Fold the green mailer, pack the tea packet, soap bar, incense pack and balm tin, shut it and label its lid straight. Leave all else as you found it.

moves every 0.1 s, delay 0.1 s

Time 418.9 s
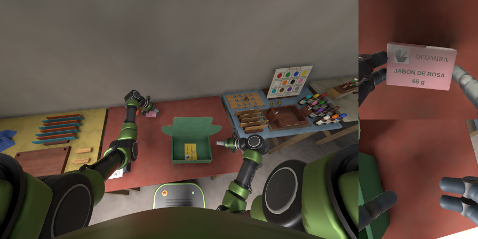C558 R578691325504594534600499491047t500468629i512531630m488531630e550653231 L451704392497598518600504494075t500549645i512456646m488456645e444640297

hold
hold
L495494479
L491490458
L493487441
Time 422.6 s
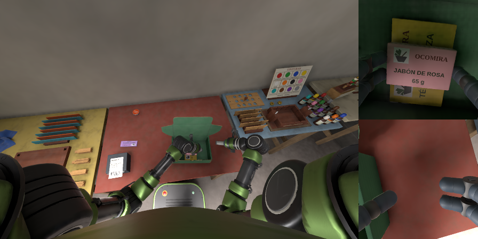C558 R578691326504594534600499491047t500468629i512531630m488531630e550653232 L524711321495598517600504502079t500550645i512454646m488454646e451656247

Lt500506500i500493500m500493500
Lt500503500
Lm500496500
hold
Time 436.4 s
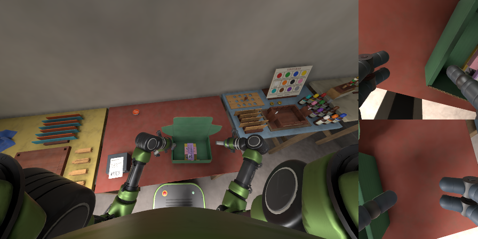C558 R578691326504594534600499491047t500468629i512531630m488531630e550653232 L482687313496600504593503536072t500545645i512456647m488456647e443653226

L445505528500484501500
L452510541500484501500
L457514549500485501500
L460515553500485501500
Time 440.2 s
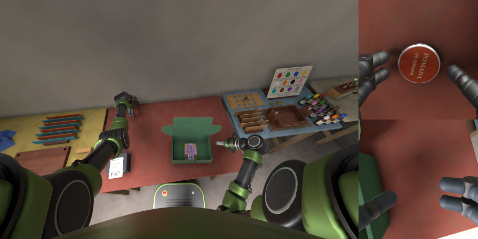C558 R578691325504594534600499491047t500468629i512531630m488531630e551653231 L417714403494600499525503597072t500545645i512456647m488456647e435632306

L500507498t500495493i500505493m500505493
L500507498t500495493i500504493m500504493
L500506498t500494493i500504493m500504493
L500506498t500494493i500504493m500504493
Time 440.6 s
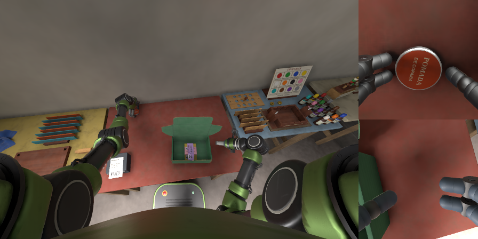C558 R578691325504594534600499491047t500468629i512531630m488531630e550653231 L417717404495600500525502597063t500541639i512461640m488462640e435630308

L500506497t500494493i500505493m500504493
L500505497t500494494i500505494m500504494
L500504497t500494497i500505497m500505497
Lt500499500i500499500m500505498
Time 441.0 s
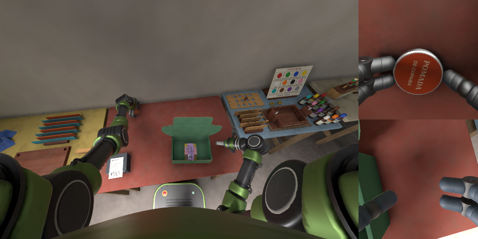C558 R578691325504594534600499491047t500468629i512531630m488531630e550653231 L417719403495600499525502597052t500535631i512467632m488467632e435630309

Lt500497500i500501500m500501500
Lt500495499i500503499m500502500
Lt500492498i500505498m500503499
Li500505499m500504499
L500495498t500493498i500505499m500505499
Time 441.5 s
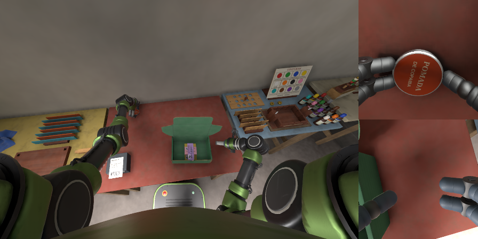C558 R578691325504594534600499491047t500468629i512531630m488531630e550653231 L417719404495600500525502597049t500534630i512467631m488468631e434629309

L500484498
L500473499
L501467499
L501471498
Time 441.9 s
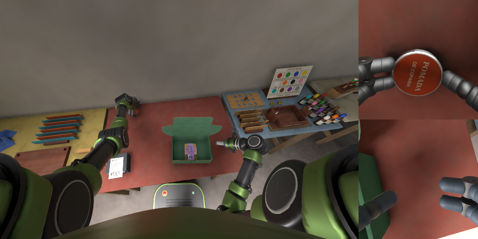C558 R578691325504594534600499491047t500468629i512531630m488531630e551653231 L417715403495600499525502597049t500533630i512467632m488468631e435631306

hold
hold
hold
L500498499
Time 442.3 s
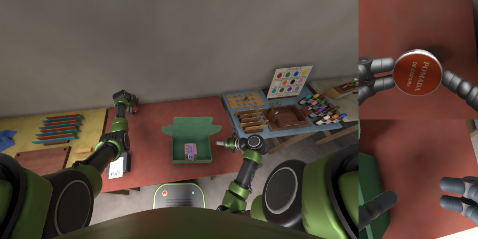C558 R578691325504594534600499491047t500468629i512531630m488531630e550653231 L417708403494600499524502597049t500533630i512467632m488468631e436634304

hold
hold
L509502479500506500500
L517505460500512500500
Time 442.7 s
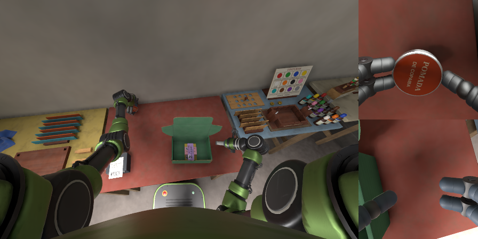C558 R578691325504594534600499491047t500468629i512531630m488531630e551653231 L417708403494600499525503597049t500533630i512467632m488468631e436634304

L524508444500517500500
L526506440500518500500
L529502440500518500500
L532498442500519500500
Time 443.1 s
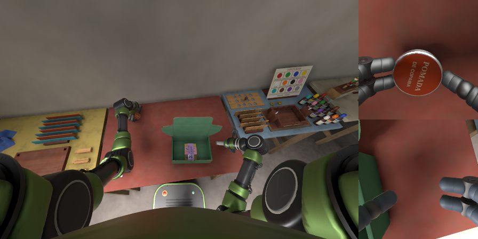C558 R578691325504594534600499491047t500468629i512531630m488531630e550653231 L425710385494600500543502590049t500533630i512467632m488468631e440645288

L535493445500519500500
L536489446499519500500
L537487447499518500500
L537486447499518500500
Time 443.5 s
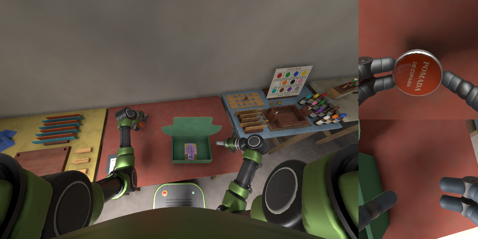C558 R578691325504594534600499491047t500468629i512531630m488531630e551653231 L437708366494600502562503579049t500533630i512467632m488468631e445653269

L538486447499518499500
L538486447499519499500
L538486447499519499500
L537486447500518500500
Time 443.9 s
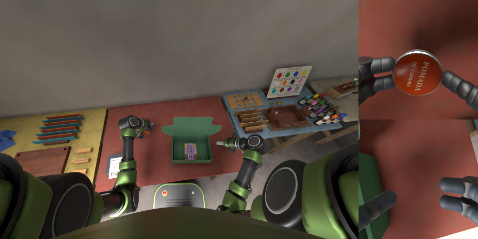C558 R578691326504594534600499491047t500468629i512531630m488531630e550653231 L450703349494600503577503564049t500533630i512467632m488468631e449655252

L537486447500518500500
L537486447500518500500
L537486448499518499500
L538487448499518499500
